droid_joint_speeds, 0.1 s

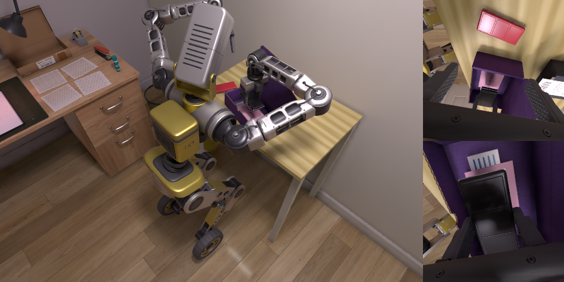R joints 112 25 -88 116 -68 91 -164, 319 -39 107, 0 0 -100, 97 -25 0, 55. L joints 139 57 -114 104 -42 91 -57, 361 204 204, -10 -36 -93, 97 -24 -1, 99. Torso joints 245. Base. Camera -413 -624 940, 41 48 -77, 76 -65 -1

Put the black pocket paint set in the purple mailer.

[-0.21, 0.00, -0.16, 0.15, -0.29, -0.18, 0.10, 0.57, 0.01, 0.01, 0.00, 0.01, 0.00, 0.00, 0.00, 0.10, 0.000, 0.000, 0.000, 0.00]
